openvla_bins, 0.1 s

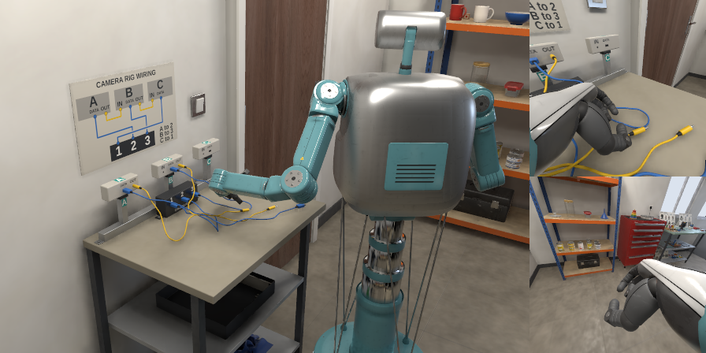R 777 -165 2069, -20 54 82, 95 -10 30, 10, tips 18 30 107, 17 65 108, 7 44 74. L -105 85 1822, 45 60 66, 58 36 -73, 11, tips 17 -28 106, 17 -66 108, 6 -43 74. Base. Camera 860, 2 -92 -39

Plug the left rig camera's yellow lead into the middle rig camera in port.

128 128 128 128 128 128 25 128 128 128 128 128 128 128 128 128 130 135 130 127 129 128 30 128 128 128 128 128 128 128 128 128 128 128 128
